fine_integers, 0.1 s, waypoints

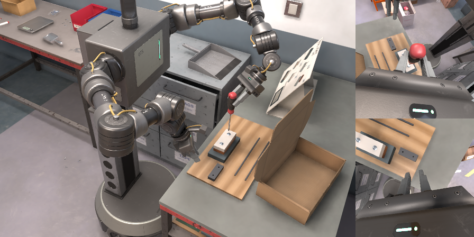R 463 -223 148, 36 22 -90, 53 -85 1, 22. L 505 27 257, -46 -55 -70, -76 65 0, 32. Base. Camera 813 -1037 1114, -35 66 -66, 88 47 0
46257,-22345,14797,-28427,-8196,-6397,2218,50518,2726,25701,9988,-21626,4225,3220,0,0,0

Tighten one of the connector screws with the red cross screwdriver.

46316,-22361,14813,-28473,-8113,-6371,2218,50250,2509,25777,13508,-20061,5828,1971,-83,0,3
